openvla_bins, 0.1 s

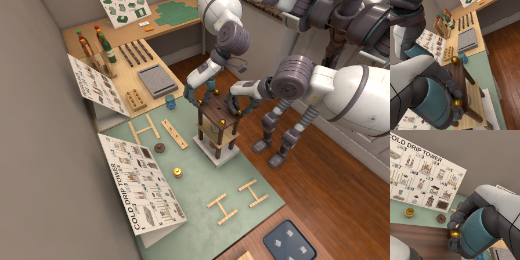R 22 -118 736, 4 58 82, -98 19 -9, 15, tips 20 40 153, 34 73 154, 9 77 154. L 170 -73 694, 3 58 82, 79 49 -37, 13, tips 23 -42 152, 34 -77 154, 9 -75 153. Base. Camera 861, -4 -58 -82

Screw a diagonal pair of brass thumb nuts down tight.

128 128 128 130 137 142 0 128 128 128 128 128 128 128 128 128 128 128 128 128 138 141 1 127 128 128 128 128 128 128 128 128 128 128 128
